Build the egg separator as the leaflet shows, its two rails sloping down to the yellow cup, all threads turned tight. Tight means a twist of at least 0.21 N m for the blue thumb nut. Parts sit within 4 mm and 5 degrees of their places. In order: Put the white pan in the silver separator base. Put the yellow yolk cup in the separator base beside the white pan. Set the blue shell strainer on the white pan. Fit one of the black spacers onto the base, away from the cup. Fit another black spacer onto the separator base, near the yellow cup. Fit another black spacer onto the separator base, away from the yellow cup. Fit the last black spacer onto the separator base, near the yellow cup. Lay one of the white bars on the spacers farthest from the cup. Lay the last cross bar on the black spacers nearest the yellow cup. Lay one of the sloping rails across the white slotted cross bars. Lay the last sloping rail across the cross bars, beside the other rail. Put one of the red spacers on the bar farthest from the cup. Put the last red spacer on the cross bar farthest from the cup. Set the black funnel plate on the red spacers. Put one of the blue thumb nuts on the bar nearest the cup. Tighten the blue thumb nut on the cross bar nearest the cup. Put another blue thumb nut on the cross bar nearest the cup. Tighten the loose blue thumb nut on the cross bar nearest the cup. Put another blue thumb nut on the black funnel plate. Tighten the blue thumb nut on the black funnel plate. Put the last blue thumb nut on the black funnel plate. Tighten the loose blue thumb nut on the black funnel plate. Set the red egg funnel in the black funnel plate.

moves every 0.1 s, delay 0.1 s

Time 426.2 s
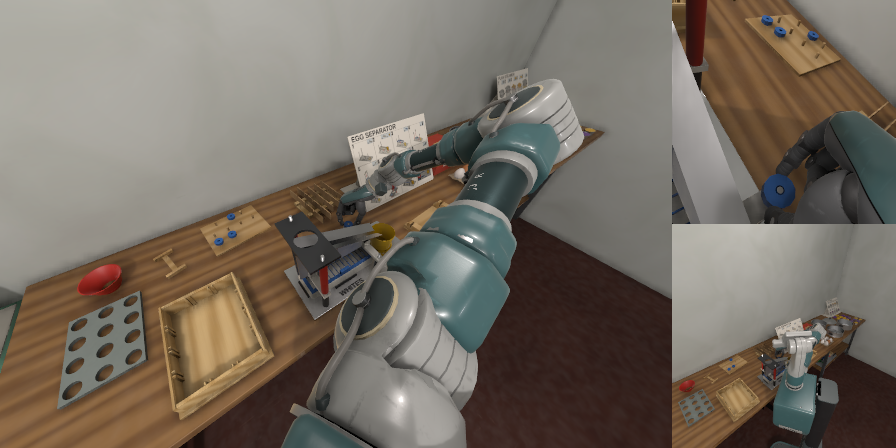C546 R508631379492596475405500532014t512528624i517570626m507545563r490542556l478541551e565533330 E435545

Rt502490500i499508499m500499505r500500503
Rt502493501i499507500m500498507r500499503l501498505
Ri500502500m500499507r500498507l500499503
Ri500498500m499500506l501498504
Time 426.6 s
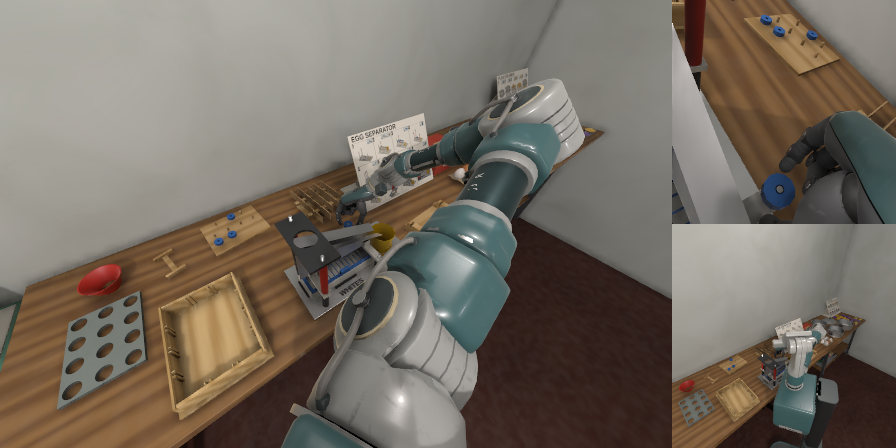C546 R508631379492596475405500533025t514520624i515577625m507543568r490542559l478541553e565533329 E435545

Ri500497500r500500503l501498503
Rr500500502l501499503
R500498500501501500500m500500501r500500502
R501495502501502500500
